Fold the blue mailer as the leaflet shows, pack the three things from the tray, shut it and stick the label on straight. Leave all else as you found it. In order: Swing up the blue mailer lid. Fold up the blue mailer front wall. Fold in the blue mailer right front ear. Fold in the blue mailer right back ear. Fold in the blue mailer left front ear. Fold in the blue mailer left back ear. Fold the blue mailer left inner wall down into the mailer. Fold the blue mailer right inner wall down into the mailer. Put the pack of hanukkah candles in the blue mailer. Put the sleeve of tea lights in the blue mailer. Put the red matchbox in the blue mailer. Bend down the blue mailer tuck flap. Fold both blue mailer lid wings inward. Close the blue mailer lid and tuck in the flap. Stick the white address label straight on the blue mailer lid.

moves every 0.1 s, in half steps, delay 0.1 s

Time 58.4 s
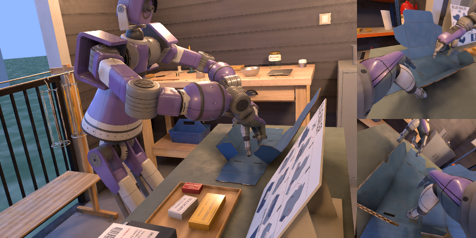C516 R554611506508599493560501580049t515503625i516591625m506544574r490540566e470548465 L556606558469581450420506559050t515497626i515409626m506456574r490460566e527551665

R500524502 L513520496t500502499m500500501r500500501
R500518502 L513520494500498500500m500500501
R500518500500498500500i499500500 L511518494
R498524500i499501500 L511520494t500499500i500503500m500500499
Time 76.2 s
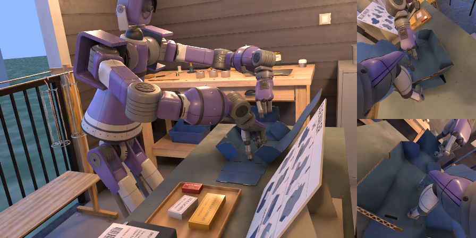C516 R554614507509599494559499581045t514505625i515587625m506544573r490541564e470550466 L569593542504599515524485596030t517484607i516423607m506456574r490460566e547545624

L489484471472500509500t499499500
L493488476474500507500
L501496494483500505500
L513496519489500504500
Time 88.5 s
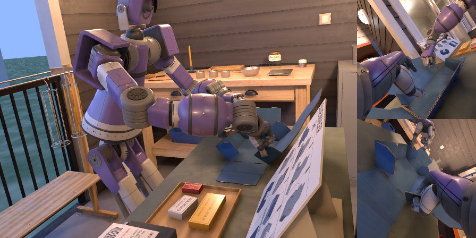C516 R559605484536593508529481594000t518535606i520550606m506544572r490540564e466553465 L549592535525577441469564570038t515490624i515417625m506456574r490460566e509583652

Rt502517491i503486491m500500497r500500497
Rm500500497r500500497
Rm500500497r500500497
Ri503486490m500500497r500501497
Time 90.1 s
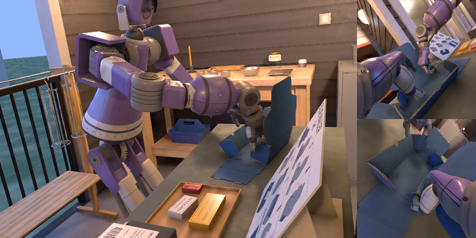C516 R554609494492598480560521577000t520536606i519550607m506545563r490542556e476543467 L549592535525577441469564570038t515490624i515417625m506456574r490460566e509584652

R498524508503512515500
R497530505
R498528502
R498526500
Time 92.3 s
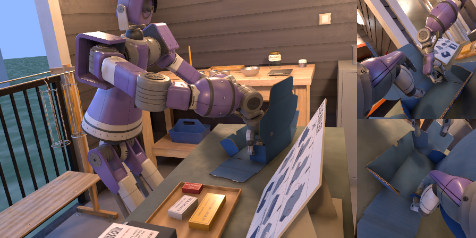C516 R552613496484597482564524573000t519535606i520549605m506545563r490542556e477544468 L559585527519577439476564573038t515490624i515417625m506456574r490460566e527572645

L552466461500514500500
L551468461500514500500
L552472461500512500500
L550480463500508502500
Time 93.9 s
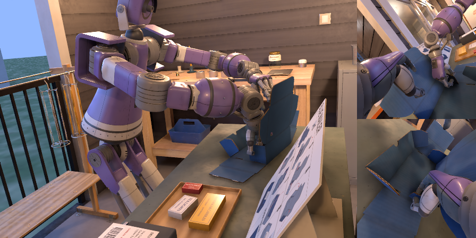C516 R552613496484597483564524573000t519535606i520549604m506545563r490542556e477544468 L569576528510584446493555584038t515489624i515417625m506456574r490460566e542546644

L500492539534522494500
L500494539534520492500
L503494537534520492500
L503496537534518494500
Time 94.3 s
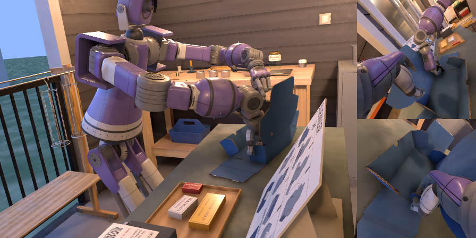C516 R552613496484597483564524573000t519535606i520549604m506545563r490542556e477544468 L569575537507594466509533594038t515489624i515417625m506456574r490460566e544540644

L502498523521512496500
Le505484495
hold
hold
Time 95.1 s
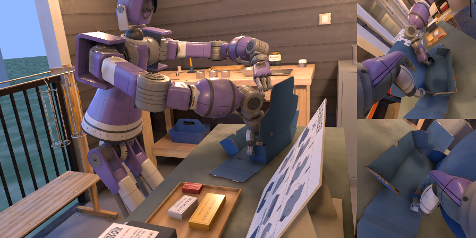C516 R552613496484597483564524573000t519535606i520549604m506545563r490542556e477544468 L575576549508597479520519596038t515489624i515417625m506456574r490460566e543538647

L557522570505512497500
L559522573505512497500
L559520573505512497500e500498500
L557522570505510497500e503496495
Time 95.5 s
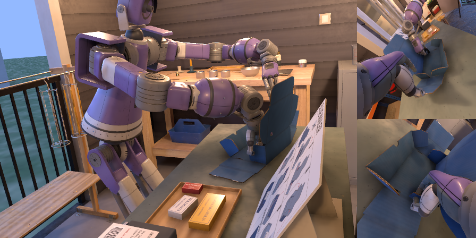C516 R552613496484597483564524573000t519535606i520549604m506545563r490542556e477544468 L587581565508598480529517594038t515489624i515417625m506456574r490460566e542539648

L553532563503510496500e504502489
L544544554502508498500
L525556529502506498500
L507560505
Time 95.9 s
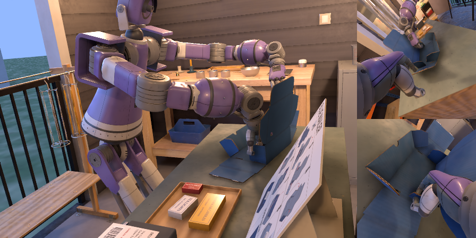C516 R552613496484597483564524573000t519535606i520549604m506545563r490542556e477544468 L597588577508598481536515592038t515489624i515417625m506456574r490460566e543541645

L487550483
L479536473
L484520478
hold
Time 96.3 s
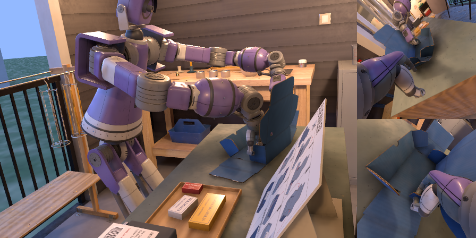C516 R552613496484597483564524573000t519535606i520549604m506545563r490542556e477544468 L594597574509598482537514592038t515489624i514417625m506456574r490460566e542545644

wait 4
L502500500
hold
L502500498
hold
hold
L508500479502494502500t500502500i500497500
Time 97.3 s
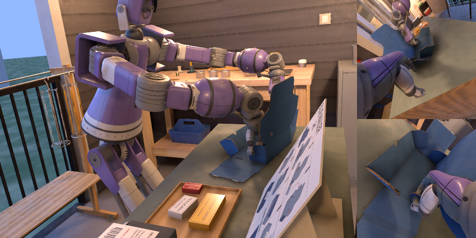C516 R552613496484597483564524573000t519535606i520549604m506545563r490542556e477544468 L594597574509598482536514592038t515489624i514417625m506456574r490460566e542545644

L512496462500488502500t500508500i500492500
L498492461497478504500t500513500i500487500
L479488471495470507500t501517500i501483500
L462492474494466509500t500513500i501486499
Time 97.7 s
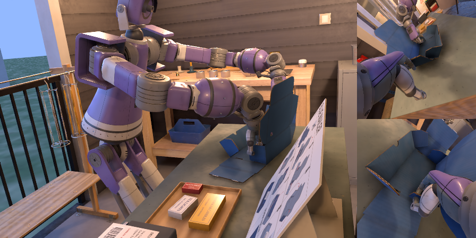C516 R552613496484597483564524573000t519535606i520549604m506545563r490542556e477544468 L593596567508598481522517596058t515503625i514403625m506456574r490460566e542545645

L457496471495466507500t500507499e483490544
L455500469497466505500e486484538
L455502469501466506500i500498499e493482525
L455506469502464509500e497482516
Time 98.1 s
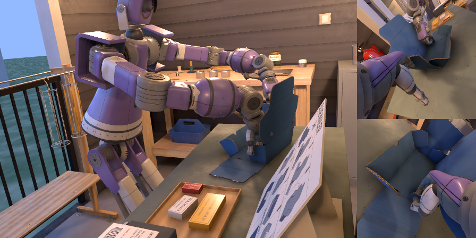C516 R552613496484597483564524573000t519535606i520549604m506545563r490542556e477544468 L584595561509598482497518598068t515509624i515396624m506456574r490460566e539542652

L459502469504464509500
L461500472504464509500
L462498474505464507500i501496499
L469498482501462506500i501495499
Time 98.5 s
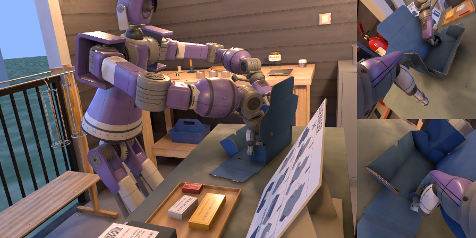C516 R552613496484597482564524573000t519535606i520549604m506545563r490542556e477544468 L575595555508599487470515594067t515510624i514399625m506456574r490460566e540539653

L478502489497464504500
L481504492495462503500i502495498
L483504493495462503500i503495499
L485506491490466500500
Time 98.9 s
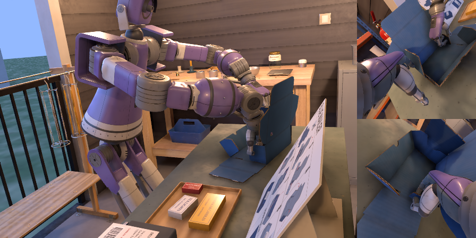C516 R552613496484597482564524573000t519535606i520549604m506545563r490542556e477544468 L571595553509599486446516582068t515510624i514396624m506456574r490460566e539543653

L489510492485470495500
L491514492479472492500
L494516491475474491500
L494518491473476491500i501500500e476546507
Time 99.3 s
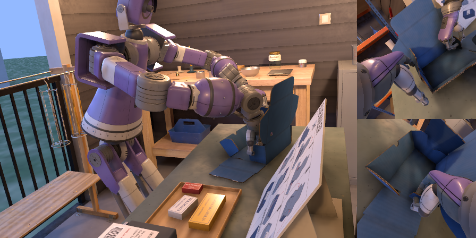C516 R552613496484597482564524573000t519535606i520549604m506545563r490542556e477544468 L569597551518595475431530566070t515510624i516394623m506456574r490460566e535552654

L494516491474478489500
L494516491472478488500i501502501
L493516493473478491500
L497512493483484493500i501502501
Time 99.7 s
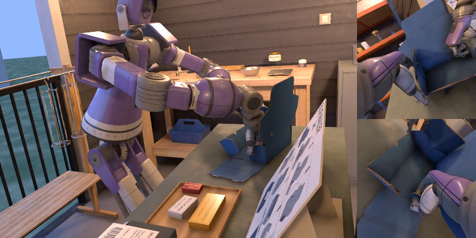C516 R552613496484597482564524573000t519535606i520549604m506545563r490542556e477544468 L568600549530587461425547547070t515510623i516394624m506456574r490460566e529562655

L501506496495494497500i500503501
L502502498i500503501
Li500503501
Lt501497501
L505500497502500502500t500497501i499507501
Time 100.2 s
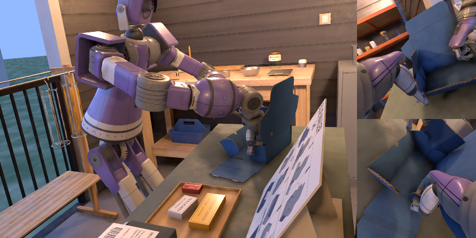C516 R552613496484597482564524573000t519535606i520549604m506545563r490542556e477544468 L568600549532585459425549543069t515510623i516396624m506456574r490460566e528564654

L507496495503500507500i499512501
L507496493505500507500i500512501
L508496491503500507500t500483503i501514503m500500499r500500499
L508496491501500506500t501466502i502528502m500500497r500500497
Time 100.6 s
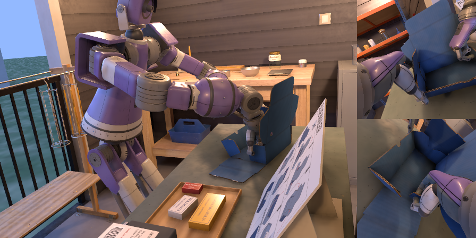C516 R552613496484597482564524573000t519535606i520549604m506545563r490542556e477544468 L569599548529587461423546544062t515508624i514406625m506456574r490460566e530563653

L507496493501498506500t502455499i504540499
L507498493499498506500t502464497i504536497m500500497r500500497
L504502491t502476494i504528493m500500497r500500497
L505502487497500504500t504455482i508547481m500500497
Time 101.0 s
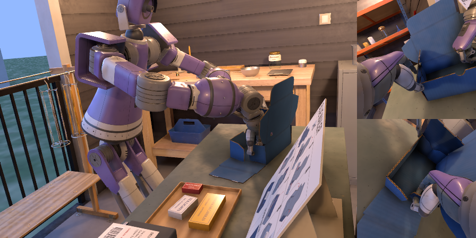C516 R552613496484597482564524573000t519535606i520549604m506545563r490542556e477544468 L570598548527588461420543542022t516479627i514427628m506456570r490460563e531562652

L505502485496500501500t502464488i506537487m500500497r500500497
L501502484496502501500t501476493i504523493m500500497
Lt499490497i502512496m500500497r500499497
Lt498497499i501506498m500500497
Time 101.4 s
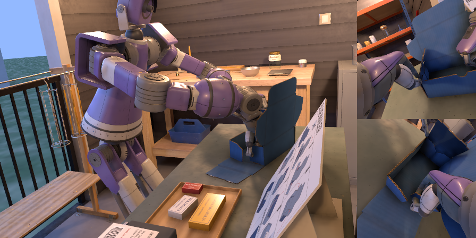C516 R551614496483597483564524573000t519534607i520549605m506545563r490542556e477544468 L572597547527587460419544540000t517462623i516442625m506456566r490460559e531563651

Lt498498499m500499498
Lt498499500i501505499m500499500r500499500
R497518504 L494506491498500498500t498503500i500501499m500500502r500500502
R497520504 L494506491497496495500t498509501i500494500m500501505r500501505
L496506491495494495500t498514501i499490500m500501508r500501506
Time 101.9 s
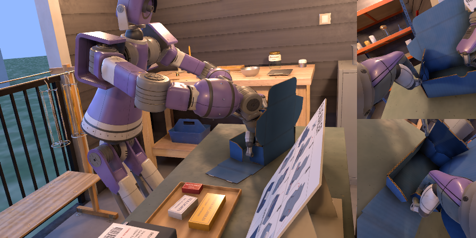C516 R551614496483597483564524573000t519533607i520549604m506545563r490542556e477544468 L572597547529587460420545539000t517462623i516440625m506456566r490459559e530564651

R497522504 L497504493495494495500t498515502i499490501r500501506
R497524504 L498506498497492493500t500514501i500492500m500500505e495512493
R497526504 L502504498497492493500t500508500i500495500
R495528503 L502502500497490493500
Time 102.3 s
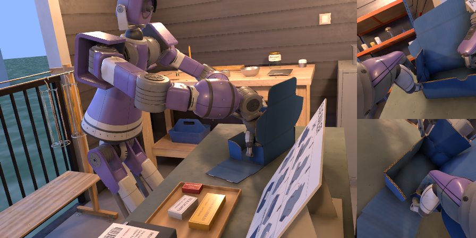C516 R552614496483597483564524573000t519533607i520549604m506545563r490542556e477544468 L571598546535584459420549533021t514479624i515429625m506457574r490460566e529567650

R495528503i502488494m500500499r500501500 L504502501497490493500t501501500i500501500
L502502500t501499500i500502500
Lt501490499i501508499m500500499
Lt502481496i502516496m500500497r500500497
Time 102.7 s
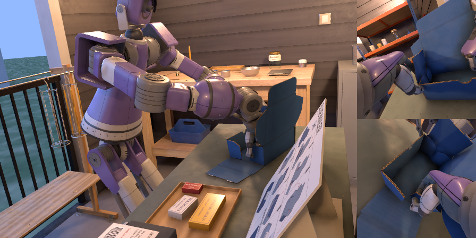C516 R552615496483597483564524573000t520533607i520548603m506545562r490543556e477545468 L571598546540582460420553528024t515482624i515428625m506457574r490460566e528569649

Lt502475494i503521494
Lt501486497i501511497m500500497r500500497
Li501509498m500500497r500500497
Lt500498500i501506499
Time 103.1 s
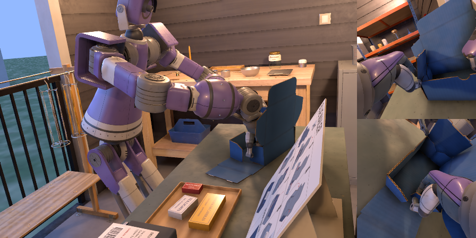C516 R552615496483597482564524573000t520533607i520548602m506545562r490543556e477545468 L572598547540582460420553528000t516463621i516439623m507457571r490460562e528569649

L501504494502504502500t500499500i500502500m500501500r500499500
L504504493502510502500t500501500i500499500m500500502r500500502
L504504491502512502500t500502500
L506506491503512505500i500498500
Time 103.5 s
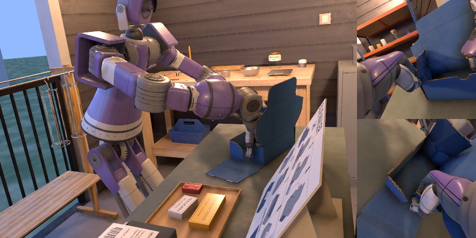C516 R552615496483597482564524573000t520533607i520548602m506545562r490543556e477545468 L572597546538583459421552531001t515464621i516439623m507457570r490460562e528567650

L506506489503512505500t501503500i501497500
L504506489503514505500t501506501i500495500
L505506487503512505500t501518502i500485501m500500502r500500502
L507506487501510504500t502529503i500476502
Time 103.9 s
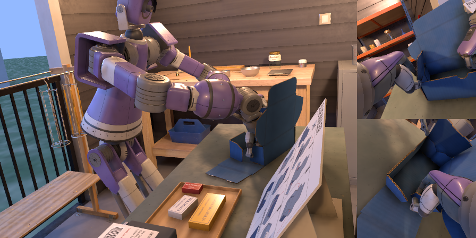C516 R552615496483597482564524573000t520533607i520548602m506545562r490543556e477545468 L572597545533585458422549539008t514468621i515433624m507457571r490460563e530564650

L506506489501508504500t502534501i501473500m500500502r500500502
L507504493501508504500t501526499i501478499
L507502493501506506500t501516498i501487498m499500501r500500501
L509500494501504506500i500496500
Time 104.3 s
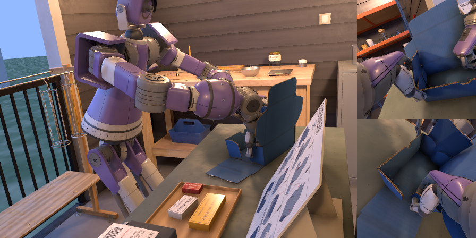C516 R552615496483597482564524573000t520533607i520548602m506545562r490543556e477545468 L573598543527586457423547544061t516506623i516402624m507457573r490460565e532563650

L509500494501504504500t500481502i500520502m500500499r500500499
L507502493499506504500t500462501i501537500m500500497r500500497
L507502495499504504500t502448496i504548493
Lt502463494i504534493m500500497r500500497
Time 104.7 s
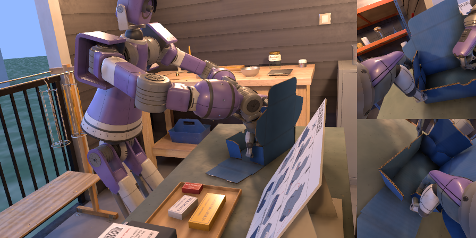C516 R552615496483597482564524573000t520533607i520548602m506545562r490543556e477545468 L574598542524587456423544546033t516487625i515422626m506457572r490460564e533561650

Lt501471492i503526492m500500497r500500497
Lt501482496i502515496m500500497
Lt501491498i501508498r500500498
L496506491498498500500t501496499i501502499
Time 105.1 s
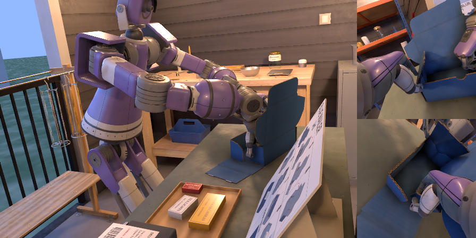C516 R552615496483597482564524573000t520533607i520548602m506545562r490543556e477545469 L575597543523587456423544546017t515476624i515433624m506457568r490460560e533561650

L495508495497494495500t501507500i501491501m500500502r500500503
L495506497495492493500t500515501i500482502r500500506
L498506500495492493500t501517501i500481501m500500502
L499502504495490495500t501514500i500486500m500500505r500500503
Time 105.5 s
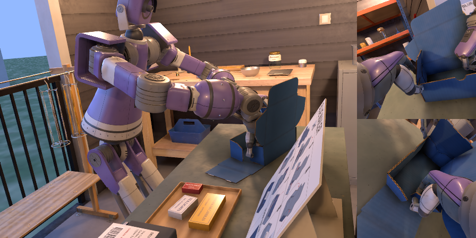C516 R552615496483597483564524573000t520533607i520548602m506545562r490543556e477545468 L574598543529585455422548541034t515487624i515419626m506457569r490460564e530564650

L499502506495490495500t501509500i500495500
L499502506495490493500i500499500e492514498
L499502504495490493500i500502500
L502502502497492495500t500498500
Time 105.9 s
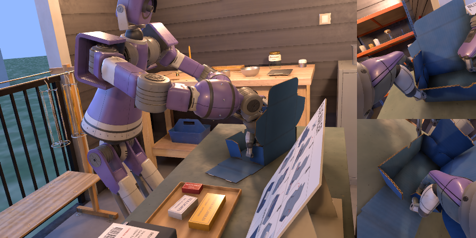C516 R552615496483597482564524573000t520533607i520548602m506545562r490543556e477545468 L574598544536582455422553534051t515500624i515411625m506457574r490460566e528567650

L502502500t500497500
Lt500496500
Lt500499500i500501500
Lt500490501i500510500m500500499r500500499
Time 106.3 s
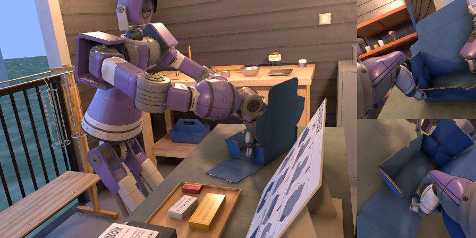C516 R552615496483597482564524573000t520533607i520548602m506545562r490543556e477545468 L573598545538581455422554531049t515499624i515412625m506457574r490460566e528568650

Lt500482500i501518499m500500497r500500497
Lt501480500i502518499
L504502499t500490500i501507500m500500497r500500497
Lt500491499i500506499m500500497r500500497
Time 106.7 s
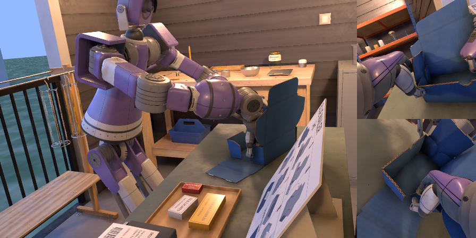C516 R552615496483597482564524573000t520533607i520548602m506545562r490543556e477545468 L574598545538581455422554531028t515485625i516428625m506457571r490460563e528568650

Lt500494499i500504499m500500497
Lm500500497r500500497
Li500502500r500499498
L500502498500504498500t500498500i500501501m500499499r500498500
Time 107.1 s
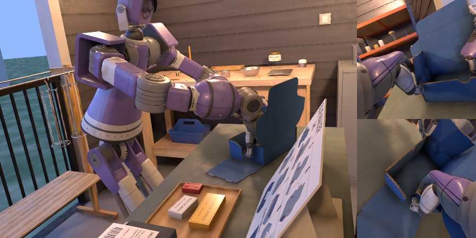C516 R552615496483597482564524573000t520533607i520548602m506545562r490543556e477545468 L574598545538581455422554531024t515482624i515430624m506457568r490460559e528568650

L499502496502516492500t500499500i500500501m500499501r500499502
L495504493505526487500m500500502r500500503
L494504491509530485500m500500503
L493504486515530487500t501500500m500500503r500501502
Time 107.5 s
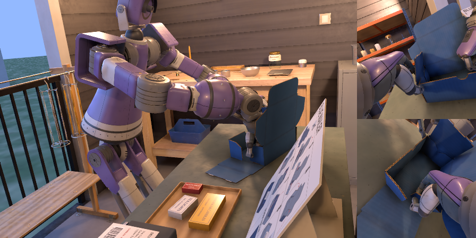C516 R552615496483597482564524573000t520533607i520548602m506545562r490543556e477545468 L573598544538579452430558541025t515482624i514429625m506456568r490459561e528566652

L493504484522526490500i501501500m500500503
L493506482529522496500r500500502
L495508483530524504500
L499510484526526513500t500499500m500500501
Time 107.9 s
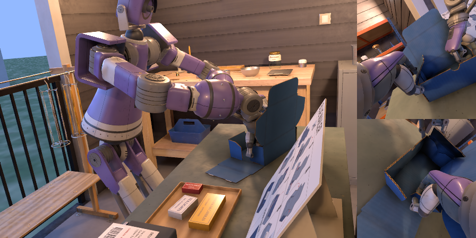C516 R552615496483597482564524573000t520533607i520548602m506545562r490543556e477545468 L572598543535584459442554561027t515483624i514426626m506457571r490459563e534558651

L502510488525526519500t500499500e543430478
L504512489528524522500i501502500m500500501
L502516488530518522500
L502520488532514523500r500500501
